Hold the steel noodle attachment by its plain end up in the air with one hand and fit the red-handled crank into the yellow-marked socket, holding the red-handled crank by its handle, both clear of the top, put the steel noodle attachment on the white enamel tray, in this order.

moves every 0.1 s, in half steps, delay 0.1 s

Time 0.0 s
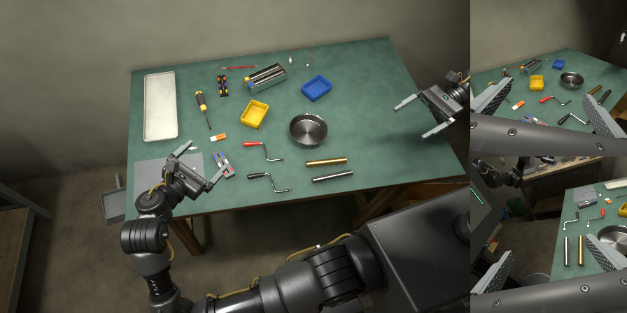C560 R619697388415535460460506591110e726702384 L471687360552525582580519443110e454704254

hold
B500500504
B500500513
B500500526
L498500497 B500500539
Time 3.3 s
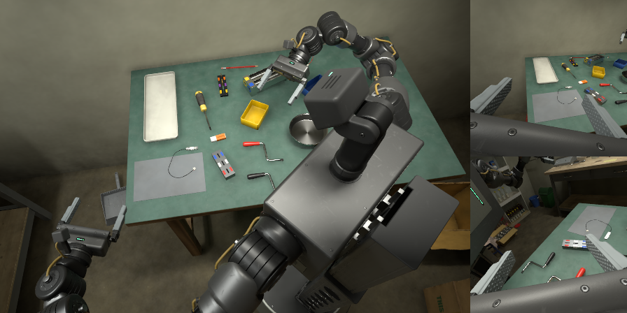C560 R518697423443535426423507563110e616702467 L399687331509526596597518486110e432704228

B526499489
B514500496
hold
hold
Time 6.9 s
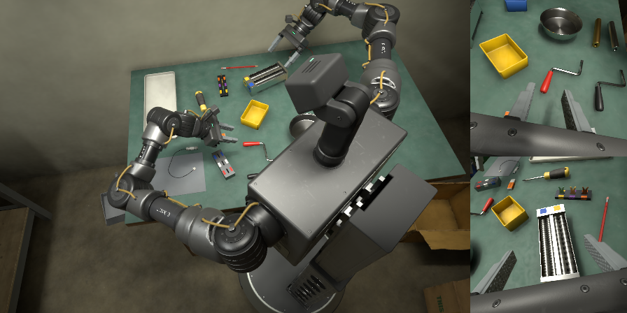C560 R531736501436566460449502586106e612678477 L490740412573566518520505402042e417702343

R484544493505506497500 L546562519493520504500e537490557
R487536494505504497500 L534562505495516503500e530498542
R490526495503504498500 L522552498495512503500
R491516496 L515536498497506502500
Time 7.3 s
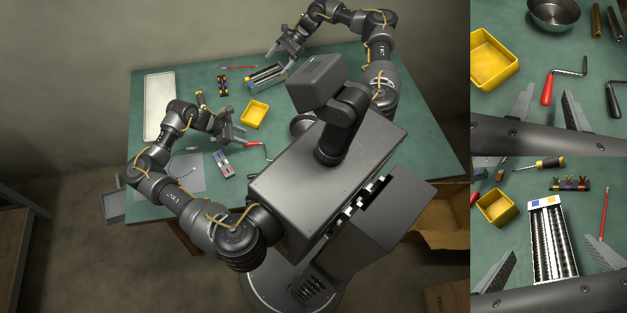C560 R528744500436568464451500587106e612681476 L498752414573568506507501400042e425702353

R496508498 L506518499498502501500
hold
hold
hold
hold
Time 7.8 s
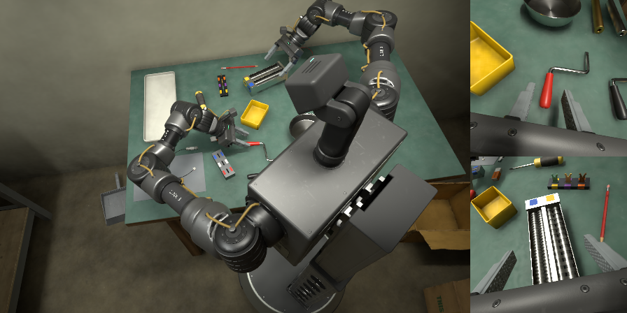C560 R528745500436568465452500588106e612682476 L499754414573569505507500400042e426702354

R499506498 L500502500
R496512498502500499490 L502504499500500500490
R492522495 L501510497
R491528494500500500500 L501512497
R494532494 L501516497
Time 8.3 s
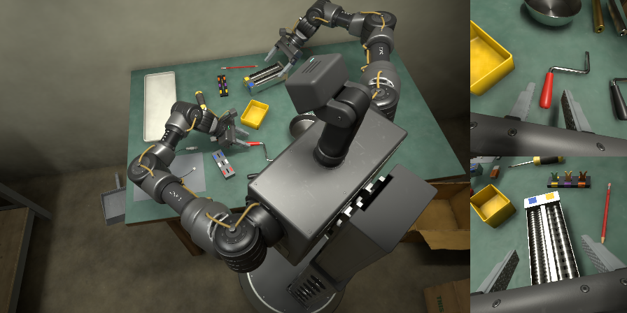C560 R526748499436569465452499588096e611684476 L499756414573569505506500400032e426703354

R495530496 L503516498
R495528496 L506516499
R495526496 L505514501
R493526497 L504512500
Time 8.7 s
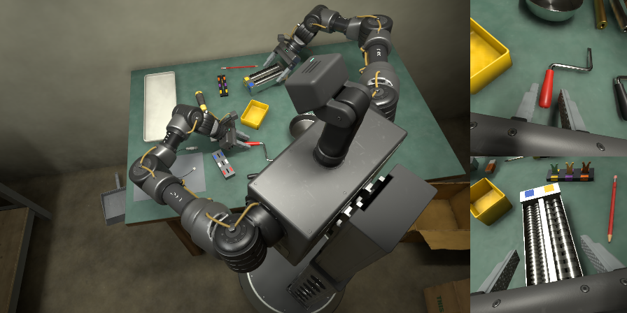C560 R526754499436568465452500588096e610686476 L500759414572569505507500400032e426705354

R496526498 L504510500
R496520498 L504508500
R499514498
R499506498
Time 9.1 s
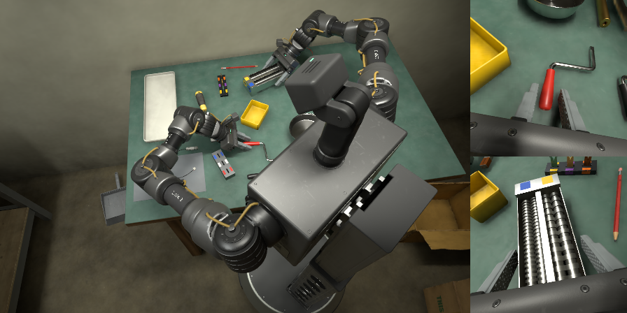C560 R524759498436568465452500588096e609689476 L501761414573569505507500400032e427706354

hold
hold
R500500500500500500460 L499500498500500500468
R500500500500500500460
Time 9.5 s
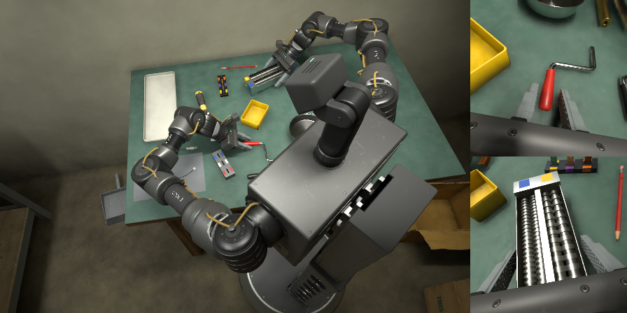C560 R524759498436568465452500588096e609689476 L501761414573569505507500400032e427706354

R500500500500500500460 L500500500
R499500498500500500460
R499500498500500500490
R499500498500500500490
R499500498500500500490
hold
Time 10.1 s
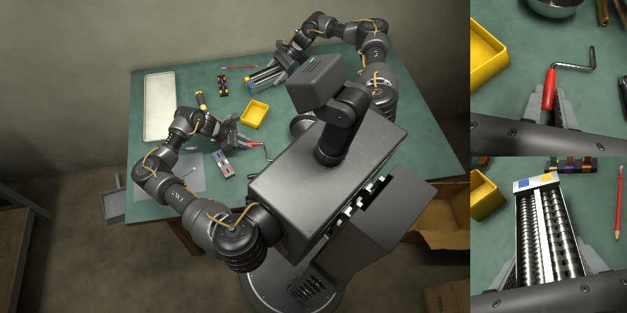C560 R524759498436568465452500588074e608689476 L501761414573569505506500400019e427706354

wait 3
R499494498 L500492500
R499484498 L500482500
R500464500 L499460498
R499440498 L496440498
R500422493 L482426504502496499500
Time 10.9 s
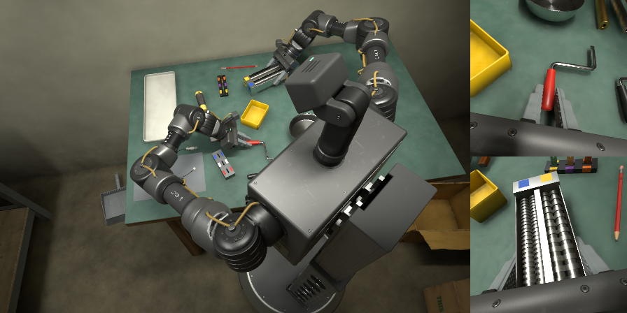C560 R525756498437570465452500588073e610686476 L500756414572569505507500400019e426703354

R504412484 L464424510501490497500
R506424464 L439436519501484497500
R506442440498500504500 L417450525501478497500
R507464416 L403458529501476497500
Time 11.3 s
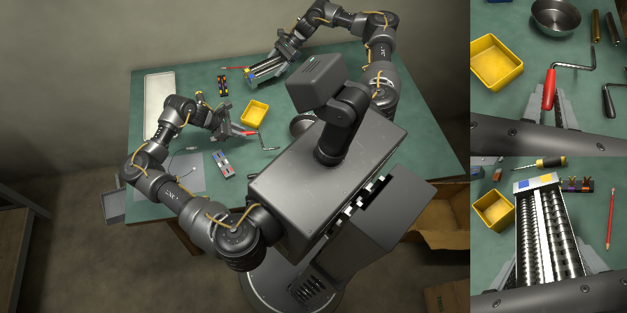C560 R525742493437570466452500588074e617681474 L491742417572568511515500401019e420695350

R509472403497498507500 L398458532502474496500
R512476397 L399460531502474496500
R513478394497498507500 L398460532502472496500
R511478395496500505500 L402460532501474497500
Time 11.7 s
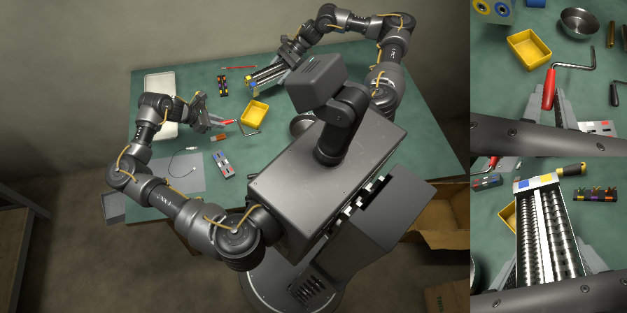C560 R527737474436569466452499588074e629681470 L471734424571566525532501405019e414689344

R511478395494500506500 L409464532501476497500
R512480401 L440470532502480499500
R511482411497498507500 L476480533502486499500
R508484432 L515488533502492499500
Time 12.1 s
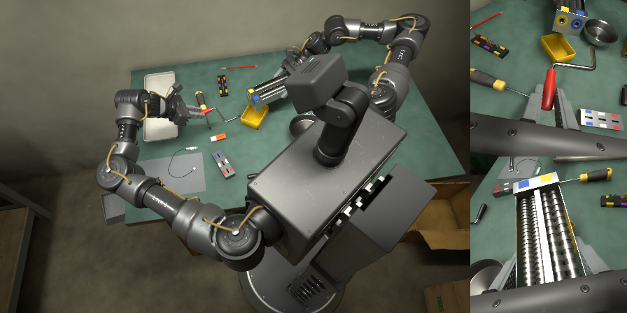C560 R529734454435567465453500588074e636679466 L455728431567565536547501412019e413684344

R505488455 L539496530
R503492477 L541498522
L530498515
L513498506
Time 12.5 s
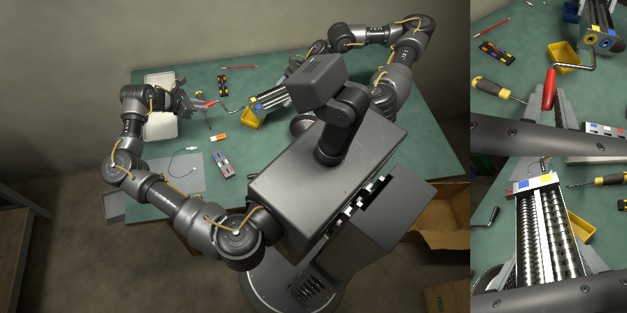C560 R530733446434566464452499588074e638679465 L462727437566565538549501413019e416685348

R499494498498500504500
hold
hold
hold
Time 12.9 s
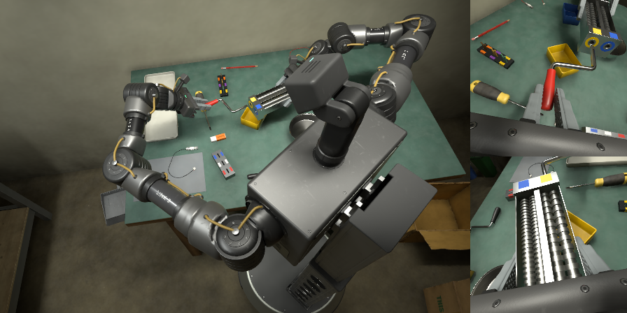C560 R529732446434565464452500588074e638679465 L463727437566565538549501413019e416685349

hold
hold
R501494497498500504500
hold
R501496497 L501498497
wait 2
R499494498
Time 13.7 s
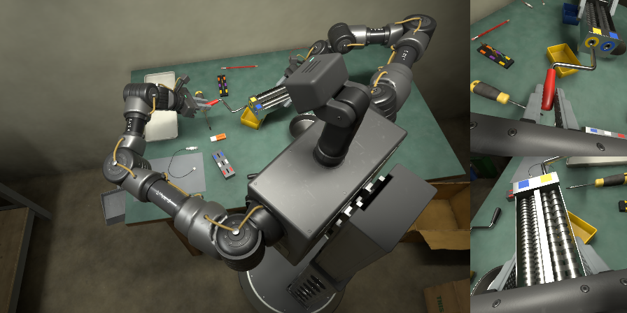C560 R529732446433565464452500588074e638679465 L463727437566565538549501413019e416685348

L503496501500500500500
L507494503499500503500
L509494504499500505500
L509494504
L507496500
